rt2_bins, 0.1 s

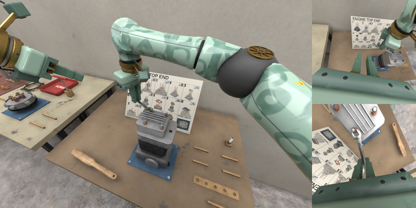R 536 78 285, 1 0 -100, -70 72 -1, 10. L 492 236 405, 59 -40 -70, -57 -82 0, 15. Base. Head 0 41. Camera 180 1 569, 75 0 -66, 0 -100 0

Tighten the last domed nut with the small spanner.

0 130 125 128 128 127 118 254 128 128 128 128 128 128 220 128 128 128 128 128
